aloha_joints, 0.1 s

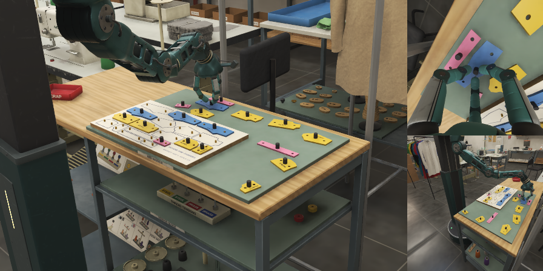R joints -27 49 48 -11 -52 -165, 655 274 44, 10 3 -99, -96 -26 -11, 19, tips 0 -17 153, 15 9 153, -17 10 153. Torso joints 635. Base. Camera -479 -1097 725, 56 71 -42, 77 -64 -5
[-0.472, 0.849, 0.840, -0.184, -0.902, -2.880, 0.13, 0.000, -0.017, 0.153, 0.015, 0.009, 0.153, -0.017, 0.010, 0.153, 0.635, 0.000, 0.000, 0.000]

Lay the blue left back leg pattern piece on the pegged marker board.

[-0.473, 0.849, 0.804, -0.190, -0.865, -2.871, 0.06, 0.000, -0.011, 0.153, 0.010, 0.006, 0.153, -0.012, 0.007, 0.153, 0.635, 0.000, 0.000, 0.000]
